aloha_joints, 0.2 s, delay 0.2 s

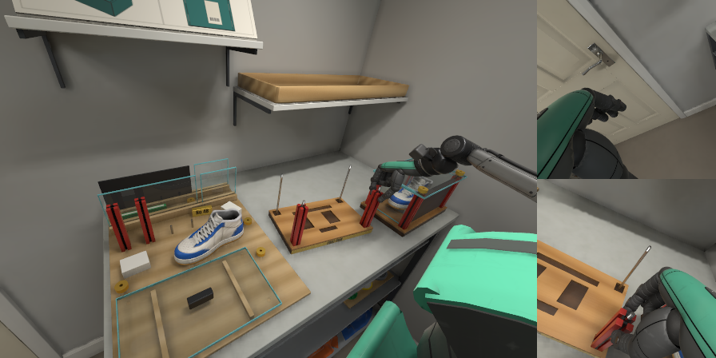R joints 103 123 -93 91 107 -56 -13, 293 -674 141, 9 18 -98, 93 -37 2, 9, tips 15 30 124, 15 63 125, 6 45 62, -10 44 55, -22 42 50. L joints 90 67 -38 116 79 -106 40, 445 285 371, 0 1 -100, -100 0 0, 96, tips 15 12 123, 21 -106 124, 4 -106 125, -13 -107 122, -28 -104 102. Torso joints 237. Base. Head -42 26. Camera 129 -61 491, 61 -60 -52, -66 -75 9
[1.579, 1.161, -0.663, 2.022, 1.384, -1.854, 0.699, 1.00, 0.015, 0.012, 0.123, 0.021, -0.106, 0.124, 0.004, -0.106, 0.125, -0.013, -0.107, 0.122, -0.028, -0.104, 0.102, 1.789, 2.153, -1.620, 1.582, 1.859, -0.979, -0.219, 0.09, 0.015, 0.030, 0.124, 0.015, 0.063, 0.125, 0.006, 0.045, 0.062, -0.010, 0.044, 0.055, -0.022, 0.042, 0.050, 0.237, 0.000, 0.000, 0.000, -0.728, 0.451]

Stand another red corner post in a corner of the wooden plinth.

[1.579, 1.161, -0.663, 2.022, 1.384, -1.854, 0.699, 1.00, 0.015, 0.012, 0.123, 0.021, -0.106, 0.124, 0.004, -0.106, 0.125, -0.013, -0.107, 0.122, -0.028, -0.104, 0.102, 1.789, 2.151, -1.618, 1.577, 1.860, -0.983, -0.221, 0.14, 0.015, 0.026, 0.124, 0.015, 0.066, 0.126, 0.006, 0.046, 0.062, -0.010, 0.044, 0.056, -0.022, 0.042, 0.051, 0.237, 0.000, 0.000, 0.000, -0.728, 0.451]
